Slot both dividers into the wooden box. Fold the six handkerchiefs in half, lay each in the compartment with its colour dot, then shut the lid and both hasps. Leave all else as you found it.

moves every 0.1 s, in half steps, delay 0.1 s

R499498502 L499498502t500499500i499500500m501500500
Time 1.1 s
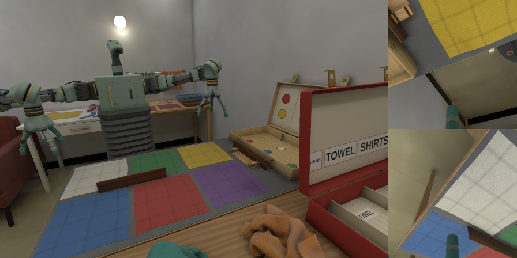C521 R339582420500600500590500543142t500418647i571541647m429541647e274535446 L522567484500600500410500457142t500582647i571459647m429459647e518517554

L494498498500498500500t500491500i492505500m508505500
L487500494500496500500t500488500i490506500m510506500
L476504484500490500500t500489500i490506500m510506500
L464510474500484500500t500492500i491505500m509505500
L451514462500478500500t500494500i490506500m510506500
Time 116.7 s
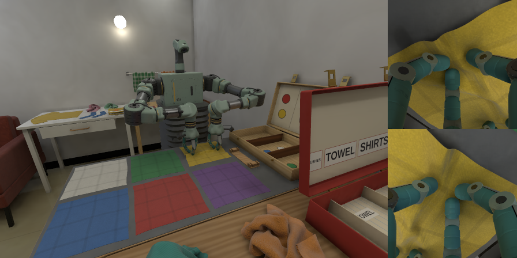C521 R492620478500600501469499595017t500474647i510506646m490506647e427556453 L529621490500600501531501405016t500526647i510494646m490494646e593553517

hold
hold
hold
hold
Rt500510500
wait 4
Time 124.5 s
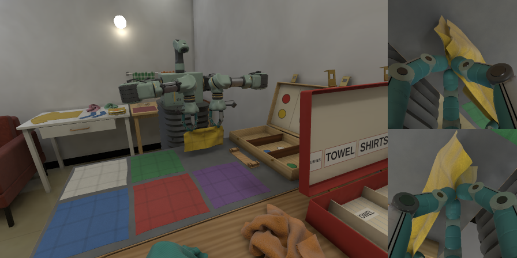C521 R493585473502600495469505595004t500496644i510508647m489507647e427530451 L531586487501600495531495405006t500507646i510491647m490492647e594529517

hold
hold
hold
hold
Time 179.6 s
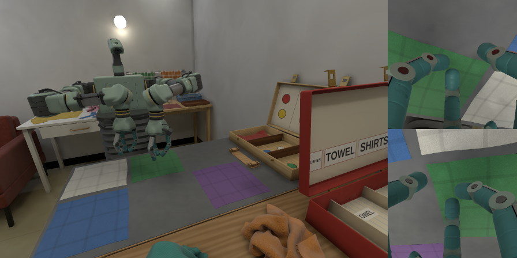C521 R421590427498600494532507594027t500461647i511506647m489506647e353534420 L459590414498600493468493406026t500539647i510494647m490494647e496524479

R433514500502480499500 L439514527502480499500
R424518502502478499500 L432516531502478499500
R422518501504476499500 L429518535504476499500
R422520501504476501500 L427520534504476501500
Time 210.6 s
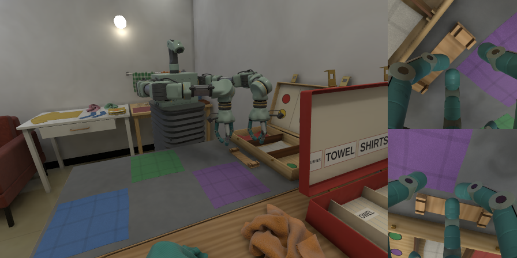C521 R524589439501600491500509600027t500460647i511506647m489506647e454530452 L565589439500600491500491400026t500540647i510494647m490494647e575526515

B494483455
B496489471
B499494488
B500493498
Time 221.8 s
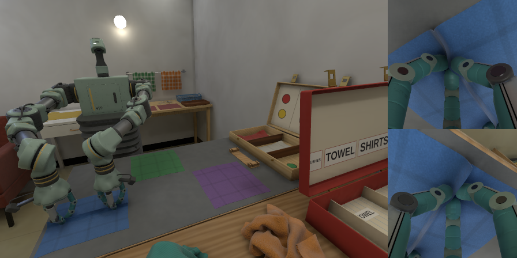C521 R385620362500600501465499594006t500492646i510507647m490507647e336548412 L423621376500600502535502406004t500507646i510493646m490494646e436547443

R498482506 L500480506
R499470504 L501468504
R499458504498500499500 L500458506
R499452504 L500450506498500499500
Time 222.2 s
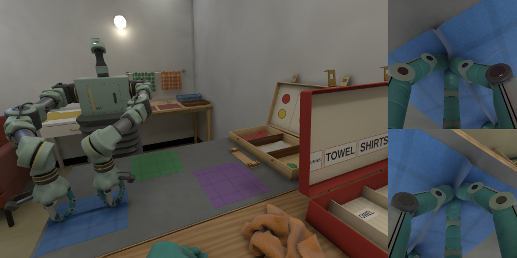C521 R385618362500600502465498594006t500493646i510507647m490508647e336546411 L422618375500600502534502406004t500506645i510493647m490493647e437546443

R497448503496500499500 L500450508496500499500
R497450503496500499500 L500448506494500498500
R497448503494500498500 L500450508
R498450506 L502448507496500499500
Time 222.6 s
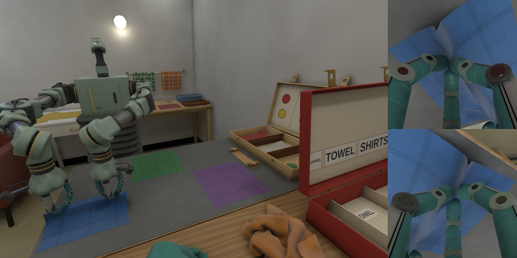C521 R385610362501600500465501594006t500493646i510507647m490508647e333541410 L422610376501600500534499406004t500506645i510493647m490493647e441541444

R499450504494500498500 L500450508496500499500
R498452506 L500450508494500498500
R498450506494500498500 L499450510494500498500
R498450508 L499450510494500498500
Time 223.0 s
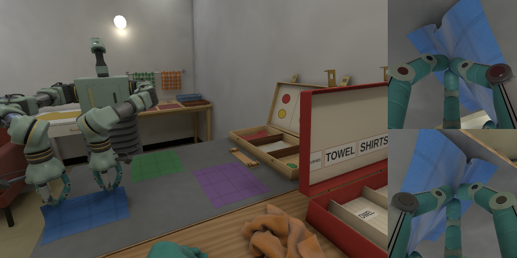C521 R385600362502600496465504594006t500493646i510507647m490508647e329535409 L422600376502600496534496406004t500506645i510493647m490493647e446533445

R495450509494500498500 L498450512
R495452511 L498452512496500499500
R494454513496500499500 L496454513496500499500
R494458513496500499500 L498460512496500499500
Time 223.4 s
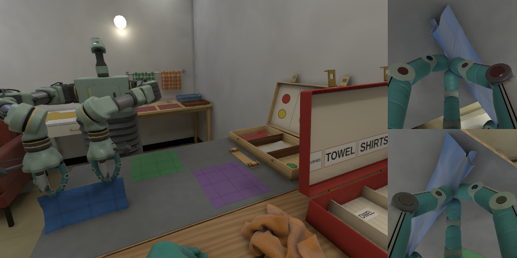C521 R384593363502600494465507594006t500493646i510507647m490508647e326531409 L422593378502600494534494406004t500506645i510493647m490493647e449529446

R496468511 L499468510496500499500
R498476508 L500478508
L498486506
hold
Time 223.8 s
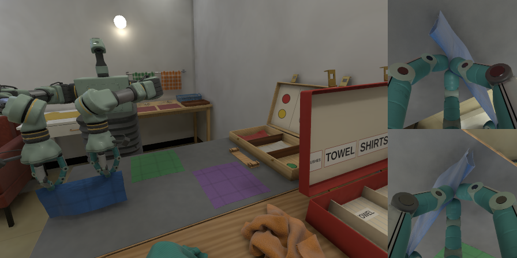C521 R384588365503600492465508593006t500493646i510507647m489508647e324527409 L422588379503600492534492406004t500506645i510493647m489493647e451525447

hold
hold
R499496504498500499500
hold
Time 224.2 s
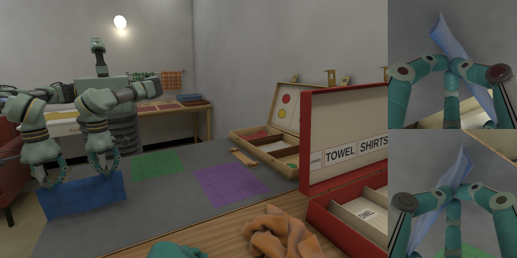C521 R384588365503600493465508593006t500493646i510507647m489508647e324527409 L422588379503600492534492406004t500506645i510493647m489493647e451525447

L503498505
hold
hold
hold
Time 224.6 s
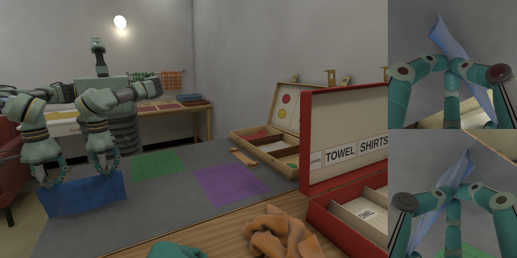C521 R384588365503600492465509593006t500493646i510507647m489508647e323527409 L422588379503600492534492406005t500506645i510493647m489493647e451525447

hold
L501496504
R501494502498502499500 L504492501498500499500
R506488502496504499500 L509486497496504499500
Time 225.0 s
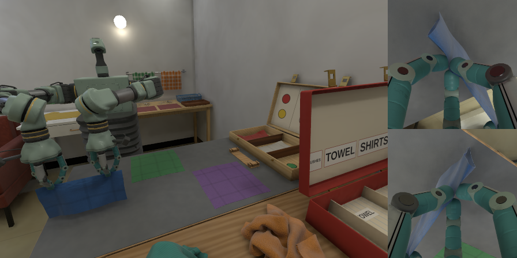C521 R384588365503600492465509593006t500493646i510507647m489508647e323527409 L422588379503600492534492406005t500506645i510493647m489493647e451525447

R511478499492508498500 L516478488490508499500
R517470499488512498500 L524470482488512498500
R522464496484516499500 L530466478484516497500
R526464497482518499500 L534464473482518497500
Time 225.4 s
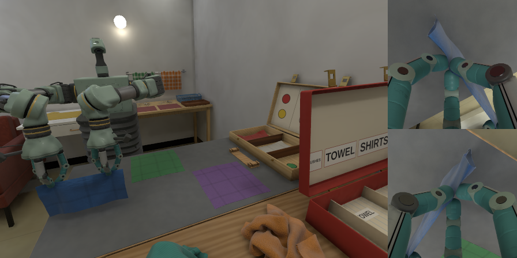C521 R386585364504599487470514594006t500493646i510507647m489508647e323526409 L425585376503599487530487405005t500506645i510493647m489493647e453524448

R528466496480520498500 L536466471480520498500
R528470496480520496500 L537470469480518498500
R530472497480520498500e528500504 L537474469480520498500
R528476496482520499500e527502506 L535476469480520498500
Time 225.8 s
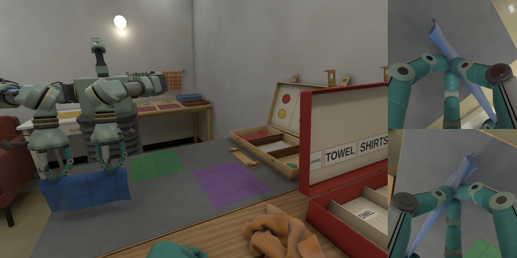C521 R391579362503597475481525595006t500493646i510507647m489508647e326522410 L431579370502597476518476405005t500506645i510493647m489493647e457522450

R530480497482520499500 L535480469480520498500
R530484497480520498500 L535482469480520498500
R530484497480520498500 L535484467480518498500
R530484497480520498500 L533482466480518498500
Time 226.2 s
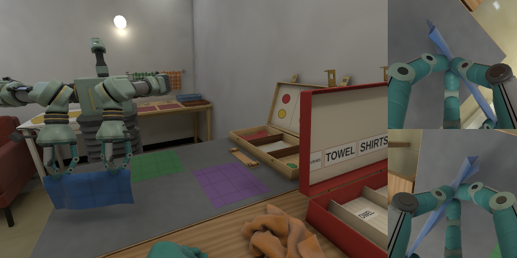C521 R396576361500593464493536593006t500493646i510507647m489508647e331522411 L437576364500593464507464407005t500506645i510493647m489493647e460523452

R531484495480520498500 L533484468480520498500
R531484495480520496500 L532484470480520496500
R528486496482518497500 L530486471482518497500
R526486497484516497500 L525488474484516497500
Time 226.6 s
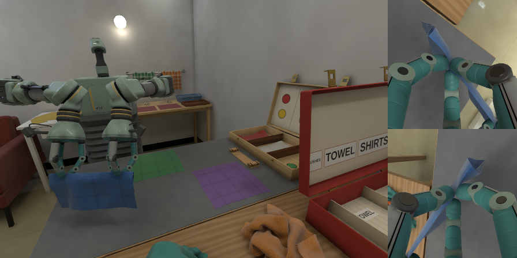C521 R402574359496589454505546589006t500493646i510507647m489508647e337521412 L442574357496589454496454411005t500506645i510493647m489493647e463524453

R519488500488512498500 L519488481485512500500
R513490500490508499500 L512490489490508499500
L506494495
hold
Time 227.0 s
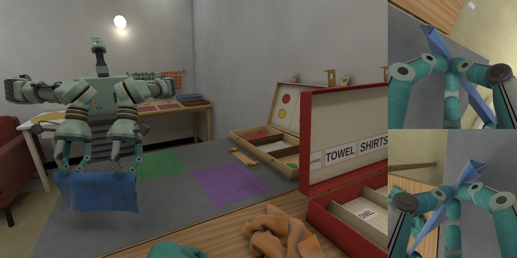C521 R406572359494585448511553584006t500493646i510507647m489508647e343520414 L446572353493585448489448416005t500506645i510493647m489493647e465526453

hold
R498498501
L499496504
hold
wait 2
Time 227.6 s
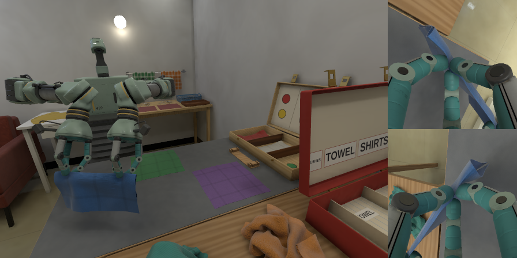C521 R406572358494585447511553584006t500493646i510507647m489508647e343520414 L446572353493585448489447416005t500506645i510493647m489493647e465526453

L497496503
hold
hold
L497496503
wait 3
B500505500
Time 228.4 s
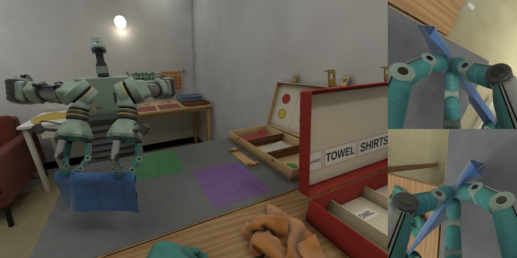C521 R406572358494585447511553584006t500493646i510507647m489508647e343520414 L446572353493585448489448416005t500506645i510493647m489493647e465526453

B499513501
B497523501
B496532502
B495541503
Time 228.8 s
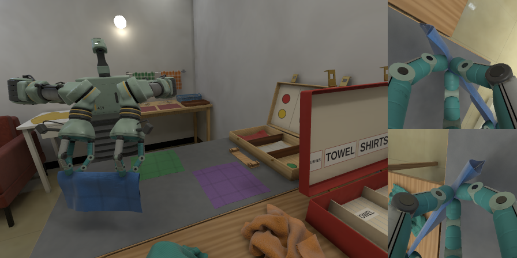C521 R409573360494585448511553584006t500493646i510507647m489508647e347520416 L449572354494585448489448415004t500506645i510493647m489493647e469526455

B495549504
B494556504
B494561504
B493566504
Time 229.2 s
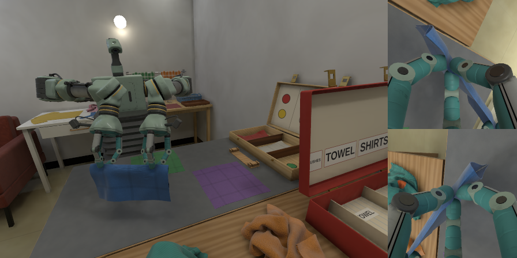C521 R432572370494585447510553584006t500493646i510507647m489508647e372520426 L472572365494585448490448415004t500506645i510493647m489493647e493526467

B492569504
B492571504
B492571505
B493570505
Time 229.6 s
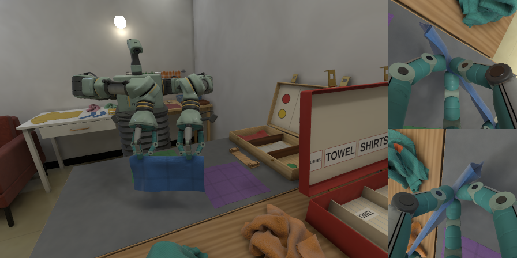C521 R460572382495585447509553584006t500493646i510507647m489508647e399520437 L500572378495585448491447415004t500506645i510493647m489493647e520526480

B493567505
B493563504
B493557504
B494551503
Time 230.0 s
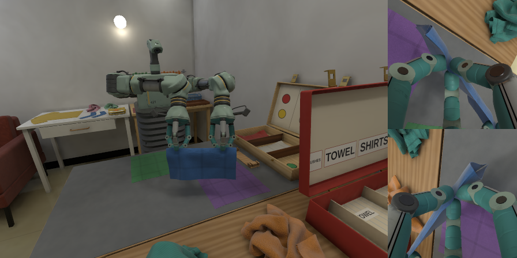C521 R484572393495585447508553584006t500493646i510507647m489508647e419520446 L525572389495585448492447415004t500506645i510493647m489493647e539526490

B495544503
B496536502
B497526502
B499517501
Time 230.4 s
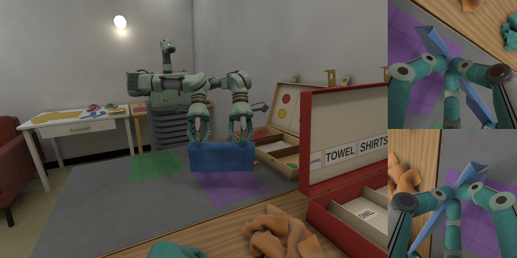C521 R504572402496585447507553584006t500493646i510507647m489508647e439520455 L544572399495585448493447415004t500506645i510493647m489493647e559526500

B500508502
B501504508
B502507522
B503513539
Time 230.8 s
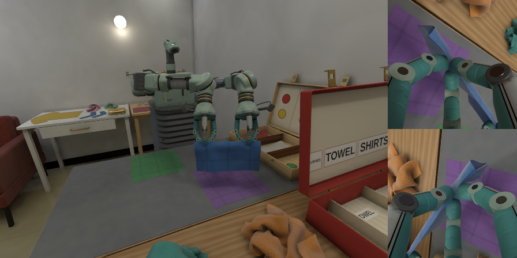C521 R508572403496585447507553585006t500493646i510507647m489508647e442520455 L548572400496585448494448415004t500506645i510493647m489493647e561526501

B504519554
B505523565
B506526571
B506527574
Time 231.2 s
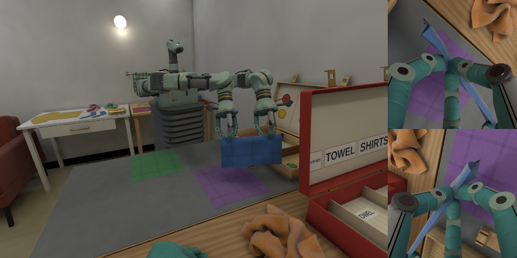C521 R537572413504585447495553585006t500493646i510507647m489508647e465520456 L578572415504585448505448415004t500506645i510493647m489493647e577526518

B505526572
B505523567
B504519557
B504515543
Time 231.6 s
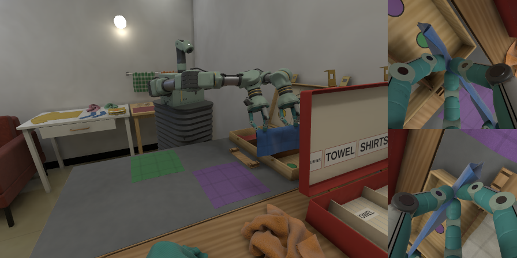C521 R578572434514585449478553582006t500493646i510507647m489508647e498520461 L617572445514585449522447418004t500506645i510493647m489493647e595526545

B502510526
B501504511
hold
hold
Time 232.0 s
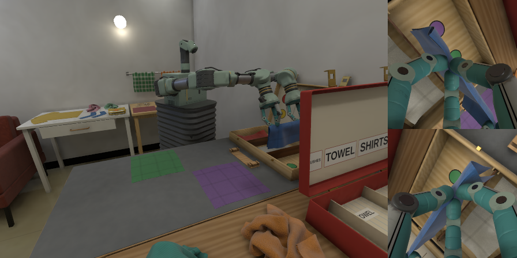C521 R594572446518585450471553580006t500493646i510507647m489508647e512520466 L632572460518585450530447420004t500506645i510493647m489493647e601526557

hold
hold
R499498504 L499498504
hold
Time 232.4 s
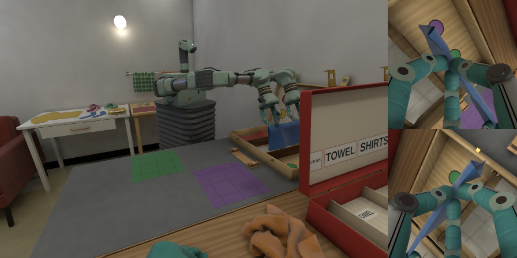C521 R593572445519585451471553580006t500493646i510507647m489508647e512520466 L631572459518585451529448420004t500506645i510493647m489493647e601526557

hold
hold
hold
hold
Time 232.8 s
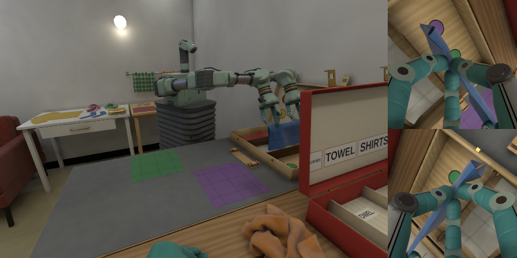C521 R593572446519585450471553580006t500493646i510507647m489508647e511520466 L631572459518585451529448420004t500506645i510493647m489493647e601526557

hold
hold
hold
hold
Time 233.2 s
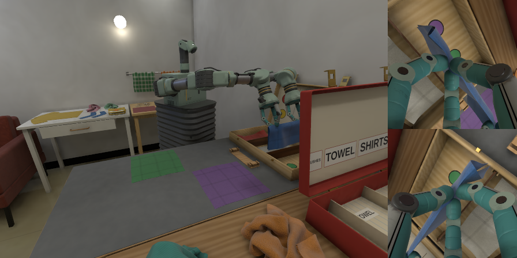C521 R593572446519585450471553580006t500493646i510507647m489508647e511520466 L631572459518585451529447420004t500506645i510493647m489493647e601526557

hold
hold
hold
hold
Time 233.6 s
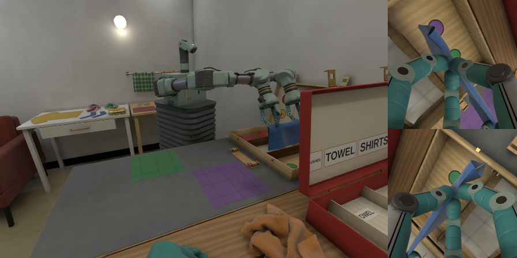C521 R593572446519585450471553580006t500493646i510507647m489508647e511520466 L631572459518585451529447420004t500506645i510493647m489493647e601526557

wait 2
R502498499 L501498502
R509500499 L508502500
R518506497 L517506499498500499500
R525510495498500499500 L524512497
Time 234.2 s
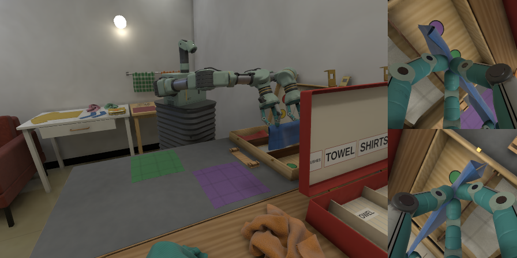C521 R593573445519585451471553580006t500493646i510507647m489508647e512520466 L631572459518585451529447420004t500506645i510493647m489493647e601526557

R527516494 L528518496
R526522496496500499500 L528524498496500499500
R520526498 L521526500
R512530502 L513530504
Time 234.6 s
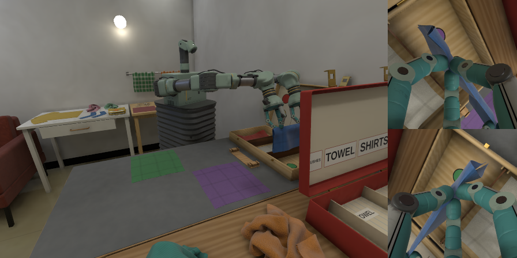C521 R598575444519585450471553579006t500493646i510507647m489508647e516523470 L636575458518585450529447421004t500506645i510493647m489493647e599529554

R505534504 L506534506499498498500
R500540506 L500538506
R498538508500500500500 L497538510500498500500
R496534511502500501500 L496532513504500501500
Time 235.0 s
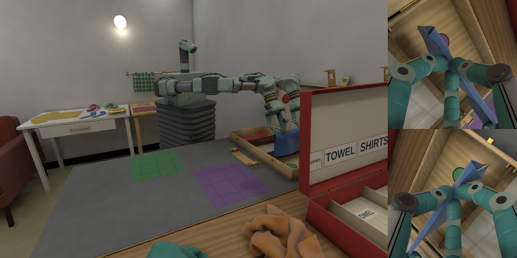C521 R601582444519584449471554579006t500493646i510507647m489508647e519528472 L639582458519584449529445421004t500506645i510493647m489493647e600533554

R492524520506500502500 L493524523506500502500
R487518529508500502500 L486520531508500502500
R480514538510500503500 L481516540510500503500
R479514542509500505500 L478514544510500503500
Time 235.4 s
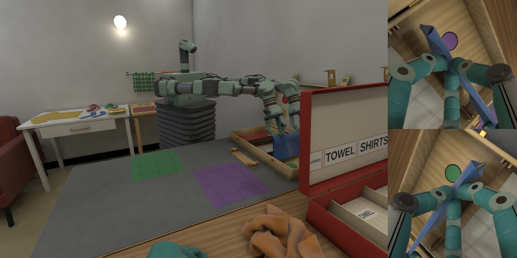C521 R600587447518585451471552580006t500493646i510507647m489508647e519531472 L638587461518585451530448420004t500506645i510493647m489493647e602535557

R479514540511500505500 L479512542510500503500
R482516538511500505500 L481514540511500505500
R483518536511500504500 L484518537511500505500
R483520535511500504500 L485520535511500505500
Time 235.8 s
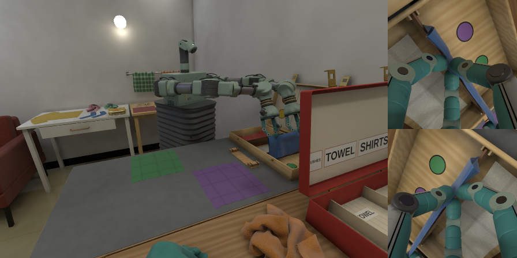C521 R597590454516589456469547583006t500493646i510507647m489508647e518531471 L635590469517588456531453417004t500506645i510493647m489493647e605535563

R484520533511500504500 L483520535511500504500
R484522533511500504500 L483520535511500504500
R484522533511500504500 L483520535511500504500
R484522533511500504500 L484522533511500504500
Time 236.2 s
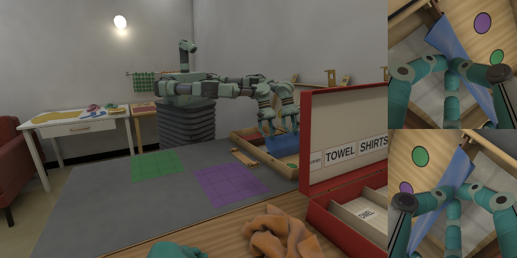C521 R595594460514592462468540586006t500493646i510507647m489508647e517533470 L633594475514591462532459414004t500506645i510493647m489493647e607535566

R484520533511500505500 L484522533511500504500
R484520533511500505500 L486522533511500505500
R484520533511500504500 L486520533513500506500
R484522533513500504500 L486522533513500506500
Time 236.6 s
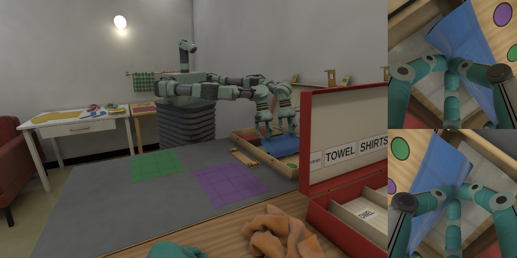C521 R593599467511594469467533589006t500493646i510507647m489508647e517536470 L631599481512594469533467412004t500506645i510493647m489493647e608536569

R484524531513500504500 L484522531513500504500
R485526529513500504500 L484524531511500504500
R487528527511500504500 L487526529511500504500
R487528527511500504500 L487528529511500504500
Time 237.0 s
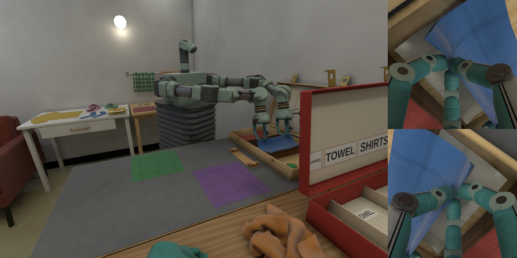C521 R591603472509597476466526591006t500493646i510507647m489508647e517538470 L629603486509596475534474410004t500506645i510493647m489493647e608537569

R485528527513500506500 L487528527513500504500
R485526527513500506500 L487528527513500504500
R487526523511500504500 L489524524513500506500
R489524522511500504500 L489522522511500505500
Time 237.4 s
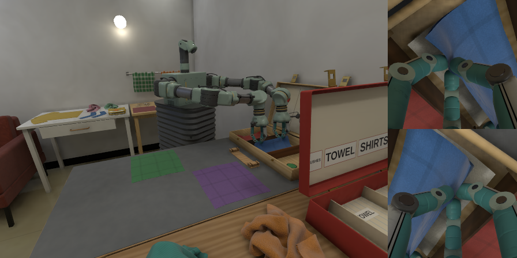C521 R589608477506598483466518592006t500493646i510507647m489508647e517542470 L627609491507598482535481408004t500506645i510493647m489493647e608538570

R491518516 L490516518
R492510512506500502500 L492512512506500502500
hold
R495500503502500501500
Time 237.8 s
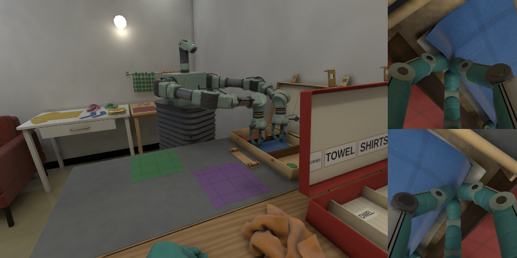C521 R588612480504599488465513593006t500493646i510507647m489508647e517545470 L626613494504599488535487407004t500506645i510493647m489493647e608539569

hold
hold
hold
Lt500511502
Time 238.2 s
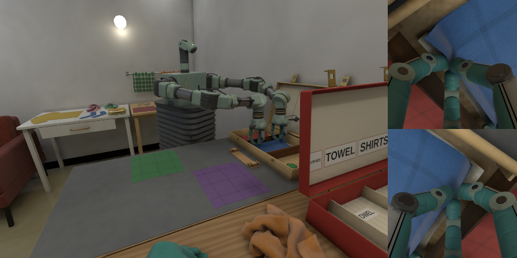C521 R588613480504599489465512593006t500493646i510507647m489508647e517545470 L626613494504599488535488407004t500506645i510493647m489493647e608539569

Lt500509499
Lt500510499
Lt500512500
Lt500516502
